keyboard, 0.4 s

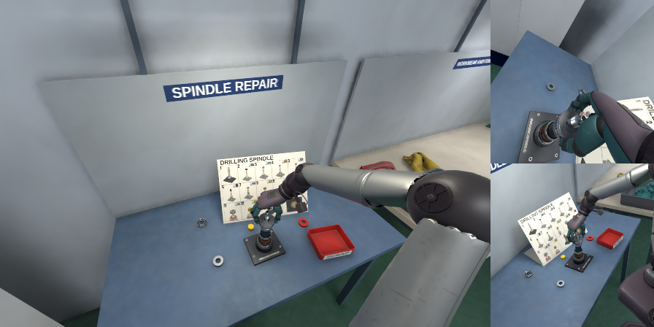R 79 588 464, 0 100 0, -100 0 7, 49, tips 15 14 125, 24 78 125, 6 78 125, -10 40 61, -21 40 55. Base. Camera 765, 0 58 81, 100 0 0

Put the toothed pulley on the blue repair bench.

> a1 r51 x15 ring 0 1 -5 little -1 1 -3
